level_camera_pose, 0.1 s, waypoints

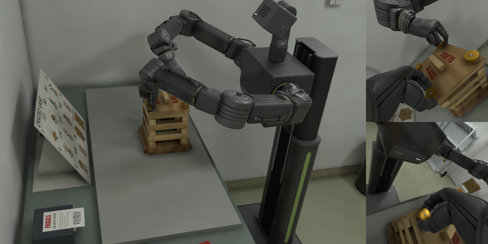R 16 734 1422, 0 100 0, 71 0 -70, 23, tips 12 20 105, 20 55 106, 5 55 106, -8 33 55, -18 33 50. L -74 730 1276, 0 100 0, 20 0 -98, 27, tips 14 -19 105, 20 -59 105, 5 -57 105, -8 -36 47, -18 -35 43. Base. Camera 1788, 3 53 85, 100 -5 0
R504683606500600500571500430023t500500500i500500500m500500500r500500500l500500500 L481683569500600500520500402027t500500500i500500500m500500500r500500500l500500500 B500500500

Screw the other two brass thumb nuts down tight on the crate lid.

R504684606500600500525500403005t502516495i499490497m500496497r500500497l501500498 L481682569500600500562500422032t501503500i500497500m500496500r500501501l500500501
